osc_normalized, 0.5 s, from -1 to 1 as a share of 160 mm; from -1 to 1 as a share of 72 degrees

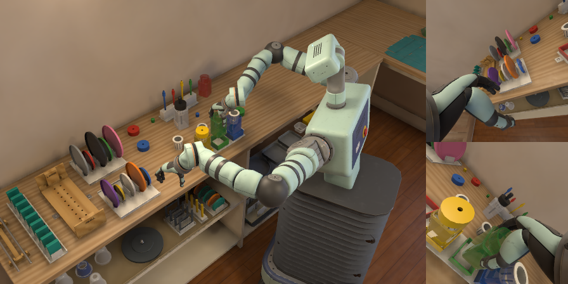R 525 29 136, 0 -1 -100, 94 -35 0, 50, tips 12 6 105, 20 69 105, 5 68 105. L 485 465 201, 0 0 -100, -99 -14 0, 60, tips 13 -3 104, 20 -75 105, 6 -76 105. Base. Camera -126 1331 1361, 34 -65 -68, -89 -46 0

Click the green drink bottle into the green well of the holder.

[0.001, 0.000, -0.092, 0.000, 0.000, 0.000, 0.11, 0.006, 0.005, 0.000, 0.000, 0.000, 0.000, 0.000, 0.000, 0.000, 0.000, 0.000, 0.000, 0.000, 0.000, 0.000, -0.50, 0.000, 0.000, 0.000, 0.000, 0.000, 0.000, 0.000, 0.000, 0.000, 0.000, 0.000, 0.000]
